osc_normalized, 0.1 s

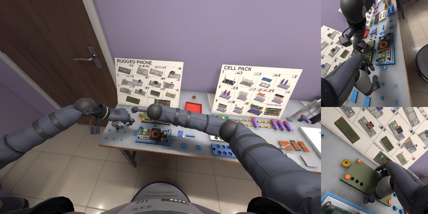R 536 25 803, 3 -1 -100, 99 -12 3, 64, tips 15 -7 124, 15 100 125, 6 44 74, -10 40 65, -22 39 59. L 435 186 852, 0 0 -100, -39 92 0, 7, tips 17 -31 106, 18 -63 107, 6 -43 74, -10 -40 66, -21 -39 59. Base. Head 0 50. Camera 128 0 1380, 65 0 -76, 0 -100 0

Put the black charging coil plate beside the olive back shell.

[-0.013, 0.001, 0.056, 0.000, 0.007, 0.049, -0.17, 0.000, 0.034, 0.000, 0.000, -0.034, 0.000, 0.000, 0.000, 0.000, 0.000, 0.000, 0.000, 0.000, 0.000, 0.000, 0.000, 0.000, 0.000, 0.000, 0.000, 0.000, 0.86, 0.000, 0.000, 0.000, 0.000, 0.000, 0.000, 0.000, 0.000, 0.000, 0.000, 0.000, 0.000, 0.000, 0.000, 0.000, 0.000, 0.000, 0.000, 0.000, 0.000]
